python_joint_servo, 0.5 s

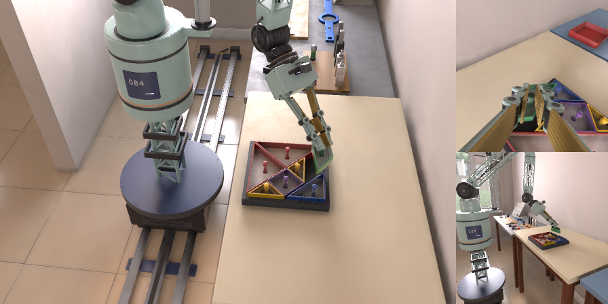R joints -66 48 138 23 -54 3, 431 638 129, 57 50 -65, 66 -75 -1, 14. Torso joints 187. Camera 1414 556 1015, -71 -14 -69, -16 99 -4
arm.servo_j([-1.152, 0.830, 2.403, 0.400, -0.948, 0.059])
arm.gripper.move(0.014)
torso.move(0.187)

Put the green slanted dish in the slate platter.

arm.servo_j([-1.208, 0.877, 2.381, 0.587, -0.959, 0.086])
arm.gripper.move(0.000)
